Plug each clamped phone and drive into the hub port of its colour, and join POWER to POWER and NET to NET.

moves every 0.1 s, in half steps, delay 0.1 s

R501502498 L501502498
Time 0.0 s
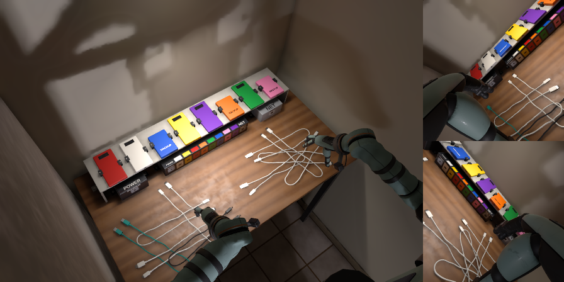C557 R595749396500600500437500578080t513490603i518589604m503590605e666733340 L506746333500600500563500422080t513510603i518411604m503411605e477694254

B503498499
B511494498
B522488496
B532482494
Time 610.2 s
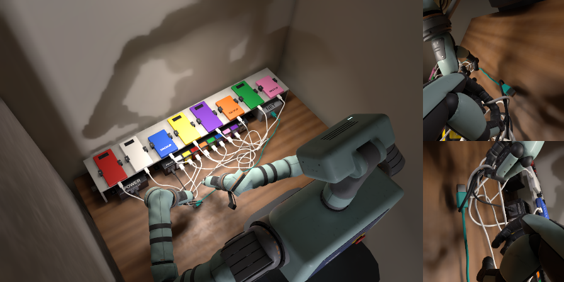C557 R510806393510595530405500530008t514525591i515554591m505537562e596771401 L482804375490597520410500455000t514465591i516457592m506464559e479766288

L501500498
Lm500500497
hold
Lm500500498
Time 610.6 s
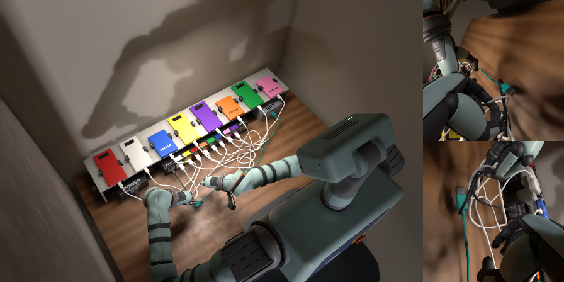C557 R509806393510595530405500530008t514525591i515554591m505537562e596771401 L482804375490598520410500456000t514465591i516457592m506464556e478766288

Lm500499498
hold
hold
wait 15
R489512485500514500500
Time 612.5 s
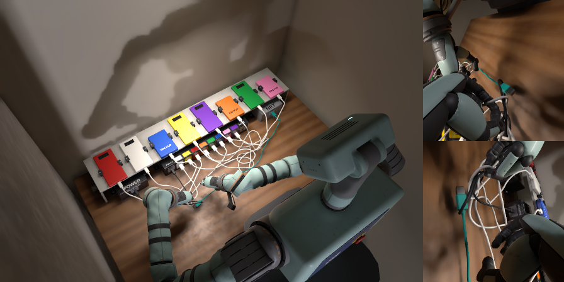C557 R509806393509595530405500530008t514525591i515554591m505537562e596771401 L482804375490598520410500456000t514465591i516457592m506463553e478766288

R476524471500528500500e460498456
R478530473500528500500e457490468
R485530480500524500500e465488481
R493528488500516500500e478492490
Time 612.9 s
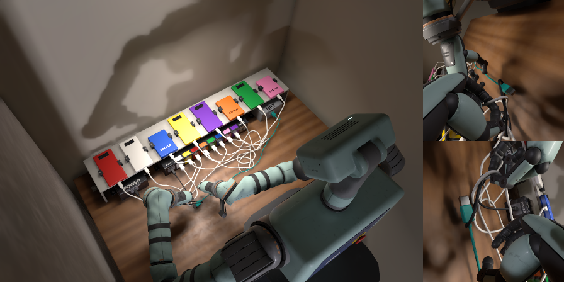C557 R505810388514595528410500545008t514524591i515554591m505537562e589771395 L482804375490597520410500456000t514465591i516457592m506463553e478766288

R499522497499510502500e489494498
R501516498e494492505
R501510498e494492508
R503506499500500500500e497496505
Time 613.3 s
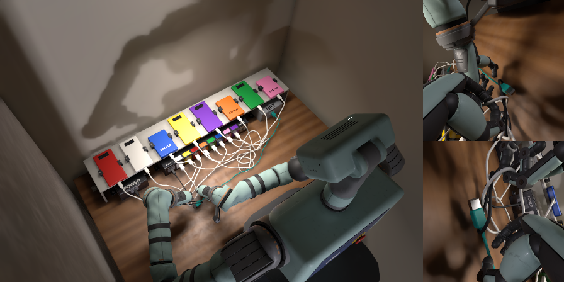C557 R504815387516595526415500553008t514525591i515554591m505537562e585769394 L482803375490598520410500456000t514465591i516457592m506463553e478766288

hold
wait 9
Rt500503500i500497500
Rt500505500i500495500
hold
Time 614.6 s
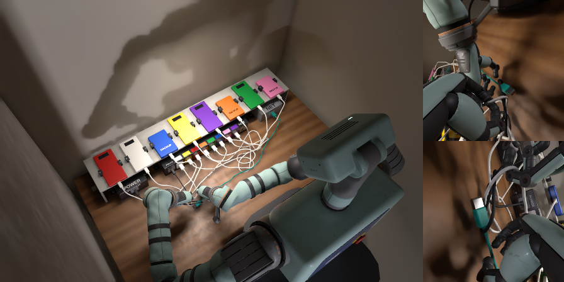C557 R505816387516595526415500553008t514525591i515554592m505537562e585768395 L482804375490598520410500456000t514465591i516457592m506463553e478766288

Ri500495500
Ri500495500
Rt500502500i500495500
Rt500503500i501495500
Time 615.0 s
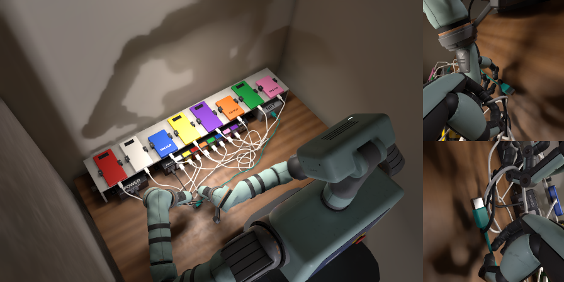C557 R505816387516595526415500553000t514529591i515548592m505537562e585768395 L482804375490598520410500456000t514465591i516457592m506463553e478766288

Rt500504500i501495499
Rt500505500i501495499
Ri501495498
Rt500503498i500497498
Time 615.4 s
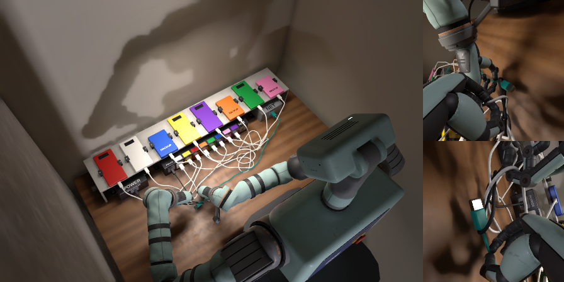C557 R505816387516595526415500553000t514531592i516544593m505537562e585768395 L482804375490598520410500456000t514465591i516457592m506463553e478766288

Rt501508495i501493495m500500498
Rt502512492i502489492m500500497
Rt502513492i503488492
Rm500500497
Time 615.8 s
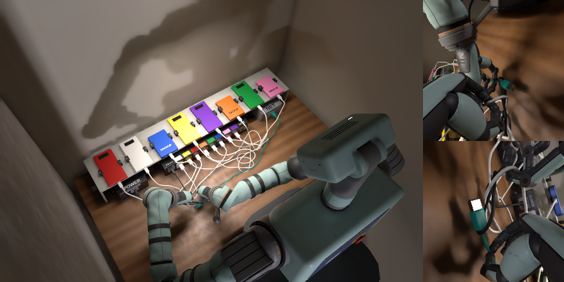C557 R505816387516595526415500553000t514532591i516544592m505537560e585768395 L482804375490598520410500456000t514465591i516457592m506463553e478766288

Rt502512493
R500500500m500500497
R499496502
R498490506500498500500m500500497e493490517
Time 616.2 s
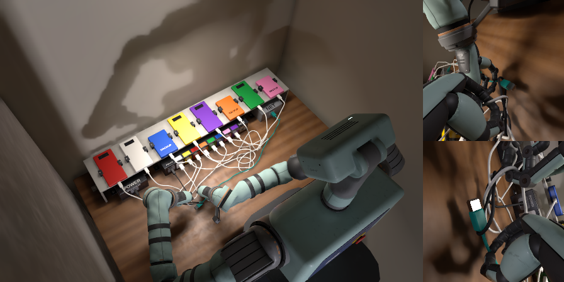C557 R504816387516595526415500553000t514532591i516544592m506537557e585768395 L482804375490598520410500456000t514465591i516457592m506463553e478766288

R501486516500496500500e494482534
R506484523500494500500m500500498e504486537
R516484523500494500500m500501498e516496530
R526488522500496500500
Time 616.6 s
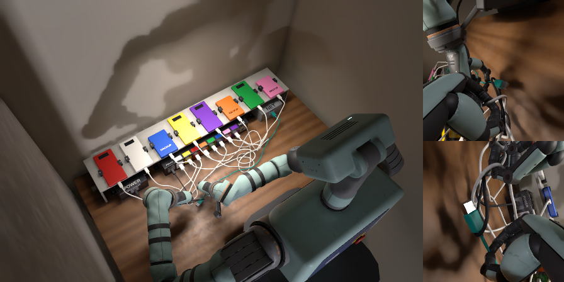C557 R505812391515595527413500550000t514532591i516544592m506537554e585766400 L482804375490598520410500456000t514465591i516457592m506463553e478766288

R533494520500496500500
R534496518
R530498516
R527498514500498500500
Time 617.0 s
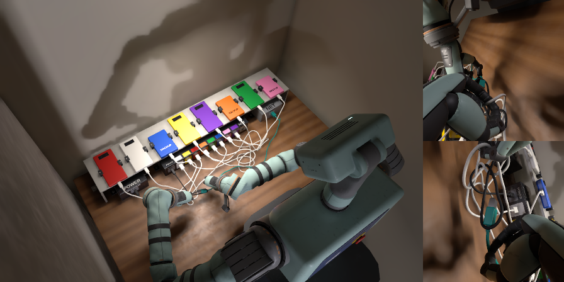C557 R511810396515595527412500547000t514532591i516544592m506538553e591767406 L482804375490598520410500456000t514465591i516457592m506463553e478766288

R520498509
R514500505
hold
R504502501
